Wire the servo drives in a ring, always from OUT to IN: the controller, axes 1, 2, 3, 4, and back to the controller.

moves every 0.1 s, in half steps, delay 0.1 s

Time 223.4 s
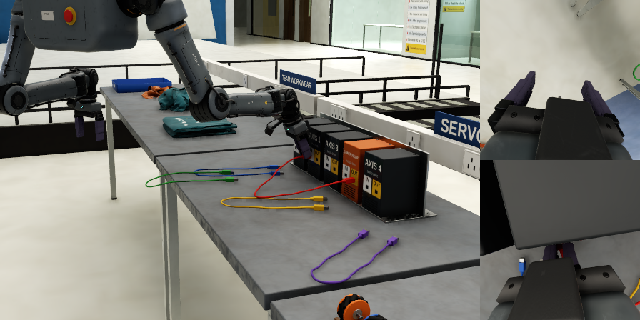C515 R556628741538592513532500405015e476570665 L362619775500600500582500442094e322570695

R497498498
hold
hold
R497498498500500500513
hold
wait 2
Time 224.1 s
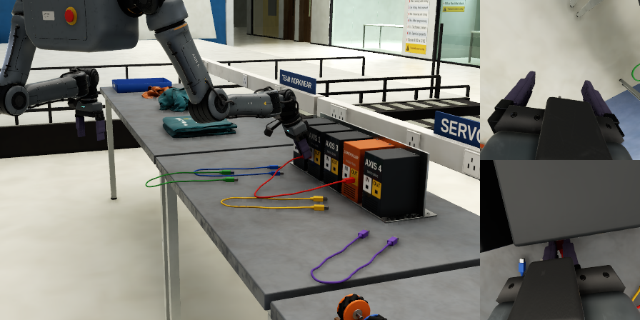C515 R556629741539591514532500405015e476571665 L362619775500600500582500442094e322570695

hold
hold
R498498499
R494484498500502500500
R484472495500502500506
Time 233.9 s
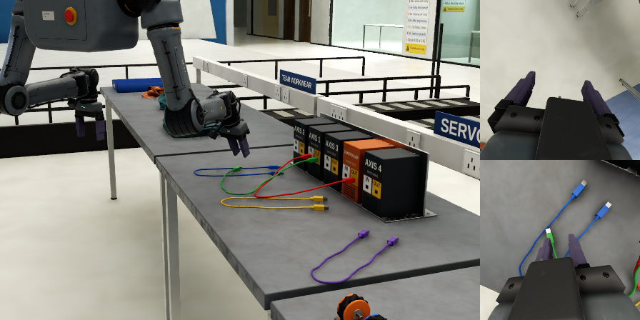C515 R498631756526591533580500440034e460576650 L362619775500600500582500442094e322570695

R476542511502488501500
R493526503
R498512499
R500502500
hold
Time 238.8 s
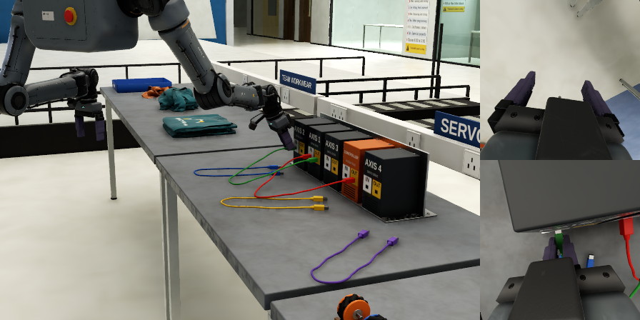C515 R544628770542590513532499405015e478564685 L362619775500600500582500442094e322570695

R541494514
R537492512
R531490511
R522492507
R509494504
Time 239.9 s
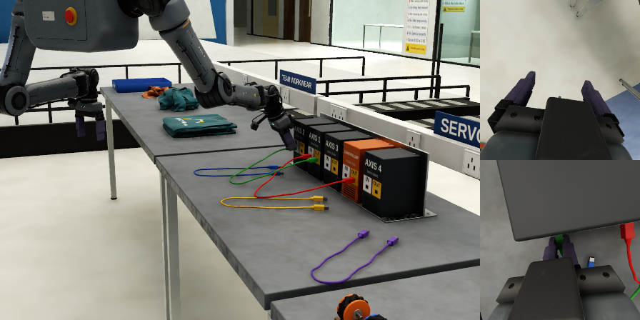C515 R546628771542590514532500405015e479563686 L362619775500600500582500442094e322570695

R511494505
R525490509
R539488513
R544488514
R539488513
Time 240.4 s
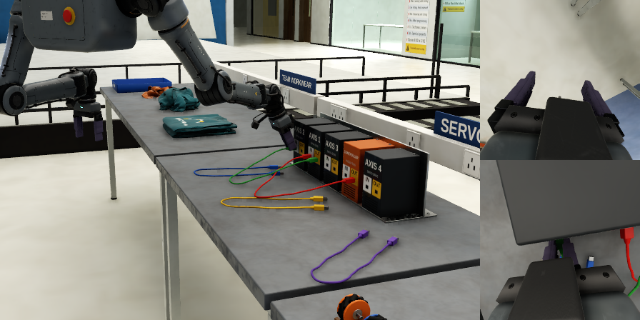C515 R546628771540591512532499405015e480561688 L360620774500600500582500442094e322570695

R525490509
R511494505
R503496502
R498496499
R497496498
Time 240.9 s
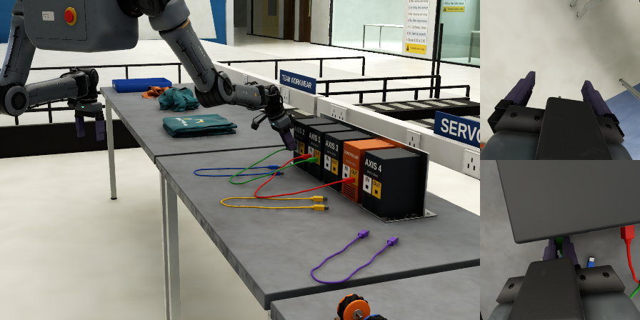C515 R546629771542590513532499405015e479562687 L362619775500600500582500442094e322570695

hold
hold
R503494502
R511492505
R530490509
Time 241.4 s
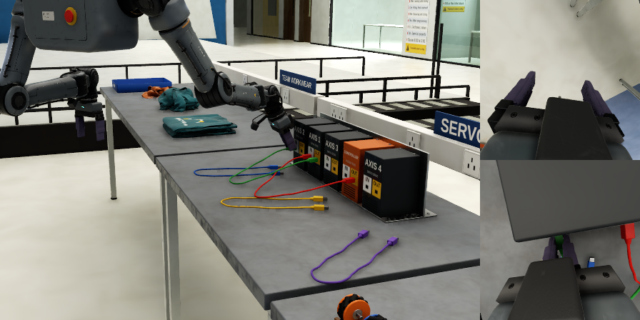C515 R546629771542590514532500405015e479563686 L362619775500600500582500442094e322570695

R547486516502500497500
R551486516
R547486516
R525488509
R509492504
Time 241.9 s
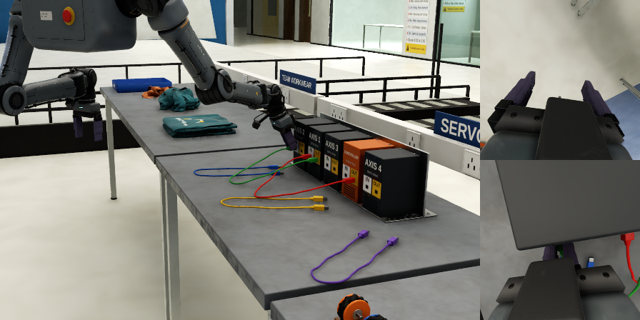C515 R547629771540591512532499405015e480560689 L360620774500600500582500442094e322570694

R500494500
R492496497
R492496497
hold
hold
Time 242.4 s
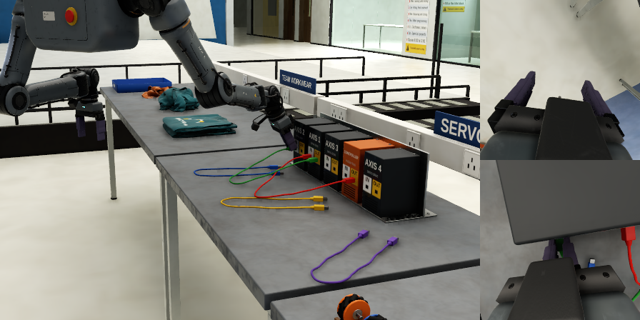C515 R547629771543589514532500405015e479563686 L362619775500600500582500442094e322570695

R492494497500500500513
hold
hold
hold
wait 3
R495502497
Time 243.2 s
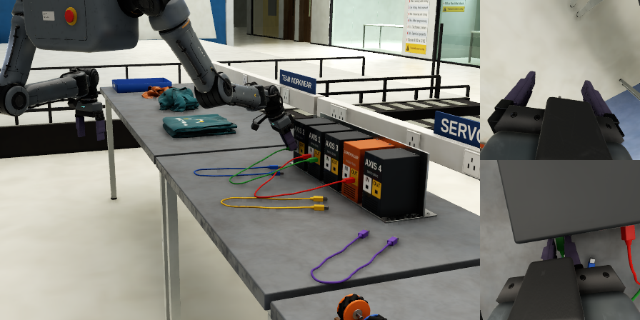C515 R546628771543589515532501405027e478563686 L362619775500600500582500442094e322570695

R497496498
R492484497500502500500
R474474495499506502500
R449468498499514502497
R426480500499520502500
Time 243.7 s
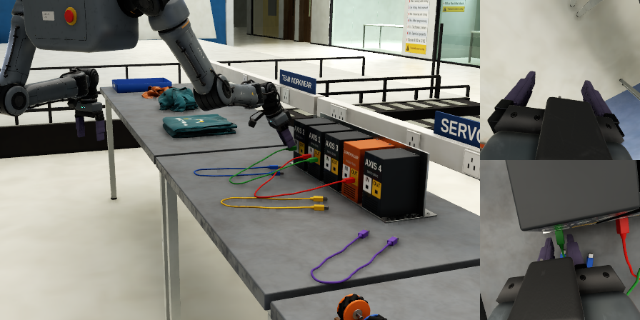C515 R541623770543589513528500404028e477565683 L362619775500600500582500442094e322570695

R411500502498526503500
R415520503500526504500
R431532503501524503500
R466546502499516502500e485498519
R502558504499508502500e489494524
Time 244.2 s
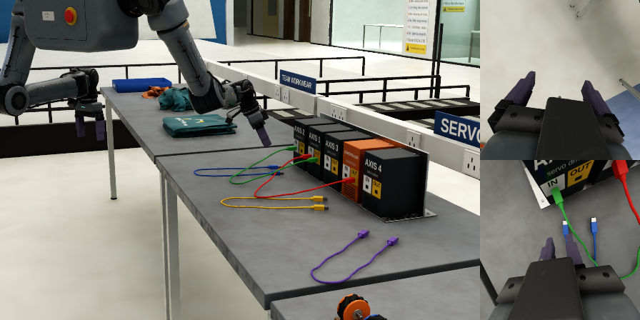C515 R521627771543590503507500400025e472566685 L362619775500600500582500442094e322570695

R526562500
R528556497
R519540489
R514518483
R507504481
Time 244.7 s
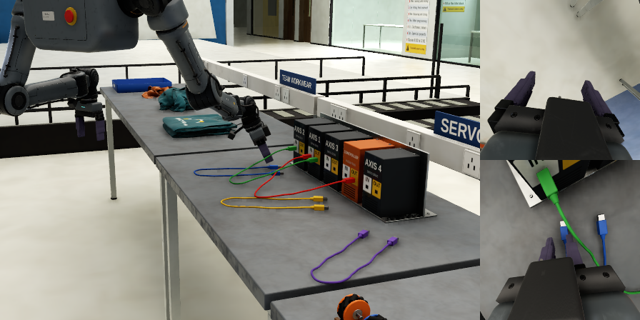C515 R526640770542591502505500400025e471565689 L362619775500600500582500442094e322570695

hold
hold
hold
hold
hold
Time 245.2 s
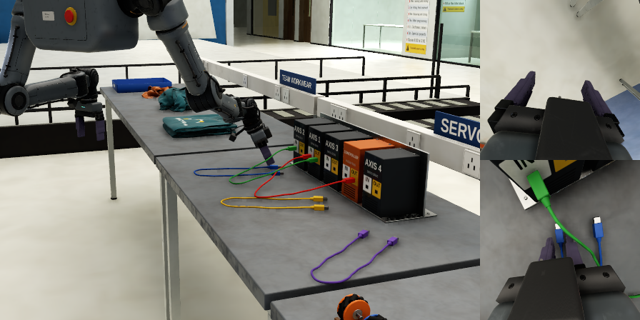C515 R526641768542591502505500400025e471566687 L362619775500600500582500442094e322570695

R506510502500502500500
R511520502500504500500
R509520501500506500500
R506516502
R504508500500502500500
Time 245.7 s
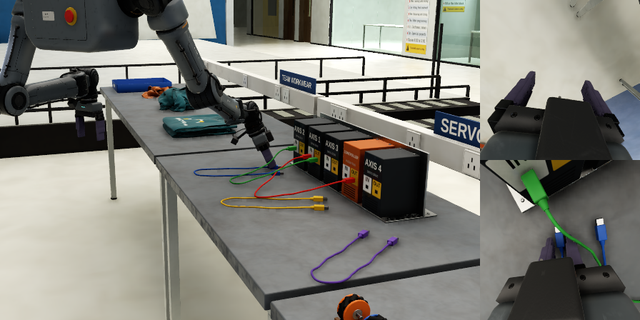C515 R528644768542591501502500400025e471564690 L362619775500600500582500442094e322570695

hold
hold
R498500499500500500475
hold
hold
hold
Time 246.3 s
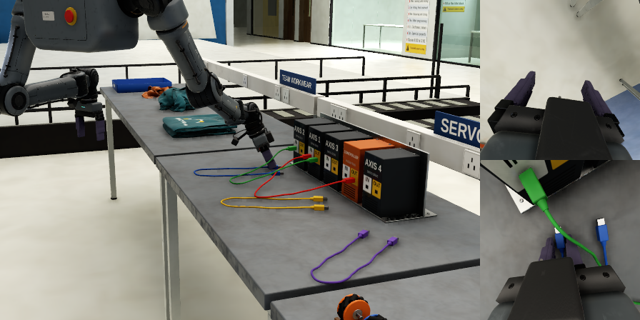C515 R528645768542591501501500400023e471564691 L362619775500600500582500442094e322570695

hold
hold
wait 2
R497494512
R491480521
R491452521500498500500
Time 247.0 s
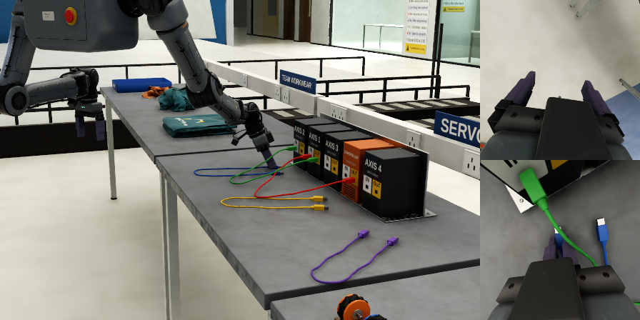C515 R528644769542591500501500400015e471563693 L362619775500600500582500442094e322570695

R497426512500496500500
R507414497500492500500
R519416481500486500500
R539440458498478499500
R554468442498472499500
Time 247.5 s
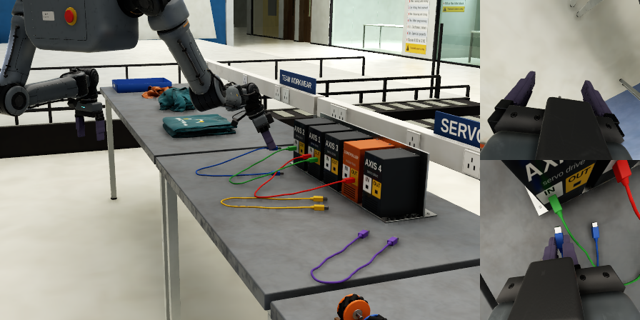C515 R530624769542591505510500401015e476566681 L362619775500600500582500442094e322570695

R559500441500470500500
R556522450500474500500
R539532473500484500500
R522530492500492500500
R509516501
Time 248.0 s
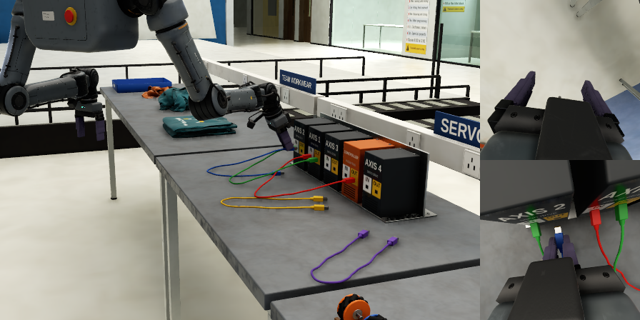C515 R543626757540591513530500405015e475570672 L362619775500600500582500442094e322570695

R502504501
hold
hold
hold
R508500503
R516500505
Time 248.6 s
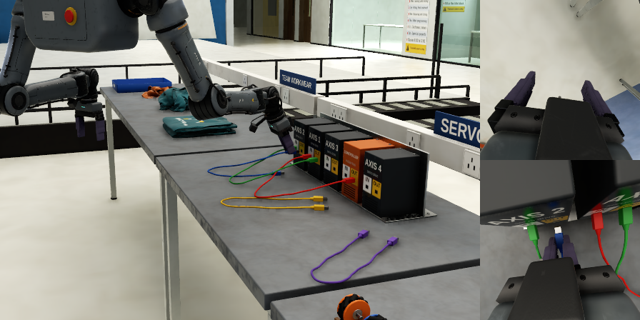C515 R544628757540591513532500405015e475569673 L362619775500600500582500442094e322570695

R521498509501500503500
R519498507
R522498507500500500500
R528498508
R534496510
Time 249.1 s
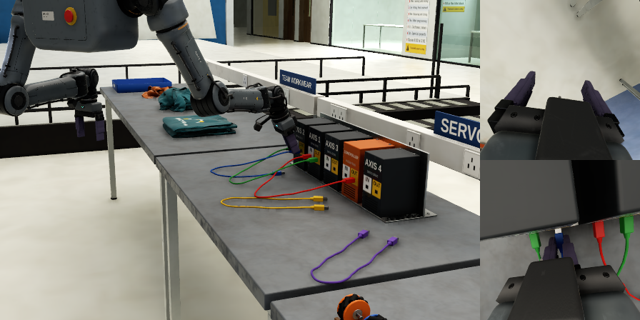C515 R548628758539591513532500405015e477567677 L362619775500600500582500442094e322570695

R542494513
R536494511
hold
R522494507
R511498502
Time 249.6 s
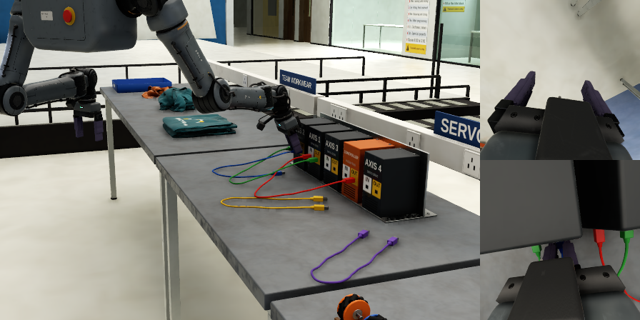C515 R549628759537592512532499405015e478566680 L361620774500600500582500442094e322570695

R504498500
R498498499
R498498499
hold
R498498499
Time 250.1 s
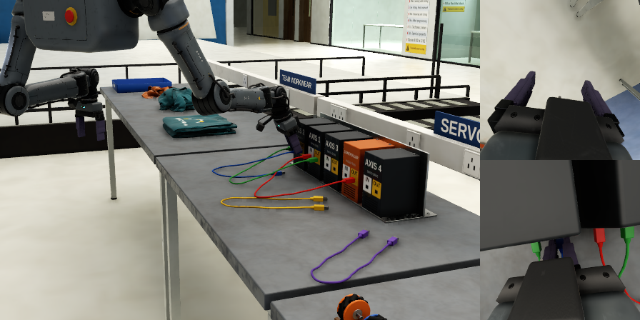C515 R549628759539591513532500405015e477567677 L362619775500600500582500442094e322570695

hold
R498498499500500500513
hold
hold
hold
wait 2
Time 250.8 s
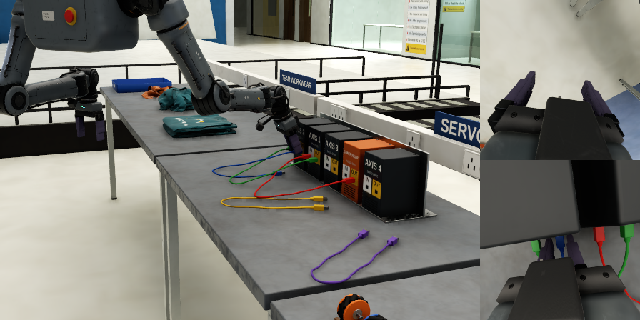C515 R549628759539591513532500405028e477567677 L362619775500600500582500442094e322570695

R498498499
R494486498
R485472493
R459466479501500498497
R433474464
R413496454
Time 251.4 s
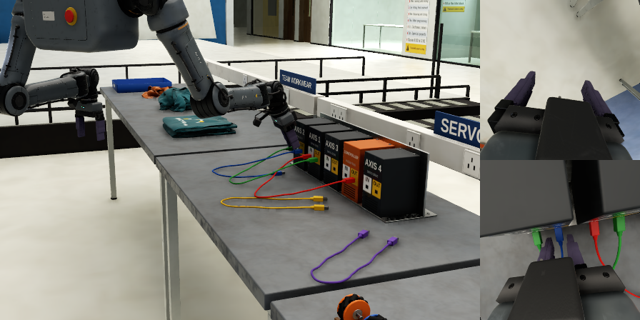C515 R545623757540591514532501405028e475569672 L362619775500600500582500442094e322570695

R413516451
R425534457
R448546467498500499500
R484560488
R517570504e494500517
